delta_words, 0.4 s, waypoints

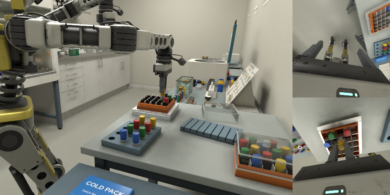R 81 224 899, 0 100 0, -35 0 -94, 20. L -196 11 1060, 0 100 0, 51 0 -86, 110. Base. Camera 337, 1 28 96, 100 -3 0

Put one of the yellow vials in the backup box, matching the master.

R down 30 tipaway 0 close 4 L right 0 B500500500
